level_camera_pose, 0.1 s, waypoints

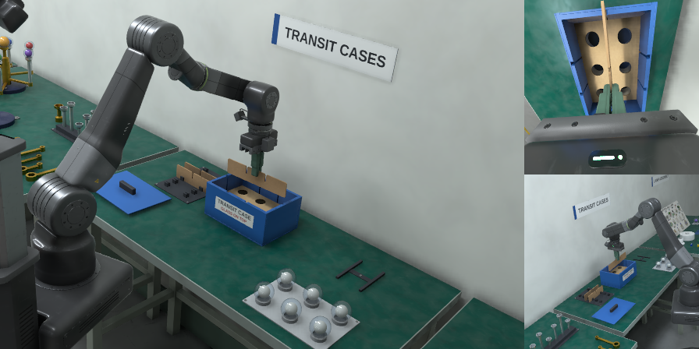R 67 762 1574, 4 100 -3, 66 0 75, 2. Base. Camera 1729, 5 44 90, 99 -11 0
R517691644504600497566500575002 B500500500

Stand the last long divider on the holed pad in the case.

R517693643504600497566499575000
